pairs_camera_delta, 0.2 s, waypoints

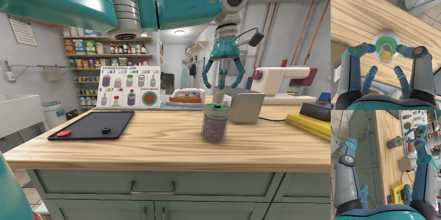R 387 -54 -53, -53 29 79, 68 -42 61, 126, tips 0 -73 123, 72 0 123, 0 72 123, -72 0 123. L 182 -83 361, 5 96 28, -38 27 -88, 56, tips 0 34 123, 35 0 123, 0 -35 123, -35 0 123. Base. Head 40 19. Camera 243, 0 -94 -33

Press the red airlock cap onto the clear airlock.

R: position x=+0 y=+0 z=+0 | L: position x=+0 y=+0 z=+1 rotation rx=+0.7 ry=+0.0 rz=+0.1 grip=+1 thumb thumb_x=+0 thumb_y=+0 thumb_z=+0 index index_x=+0 index_y=+0 index_z=+0 middle middle_x=+0 middle_y=-1 middle_z=+0 ring ring_x=+0 ring_y=+0 ring_z=+0 | base forward=+0 left=+0 turn_left=+0.0 | head pan=-0.1 tilt=+0.0
